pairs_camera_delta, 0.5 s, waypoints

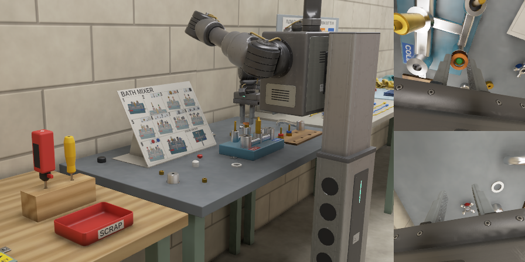R 292 -141 2286, 0 98 22, 87 11 -48, 46. L 209 -42 1881, -1 98 22, -81 -13 57, 30. Base. Camera 1304, 1 -98 -22

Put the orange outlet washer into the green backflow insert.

R: position x=+0 y=+0 z=+0 | L: position x=+0 y=+10 z=+2 grip=-7 | base forward=+0 left=+0 turn_left=+0.0
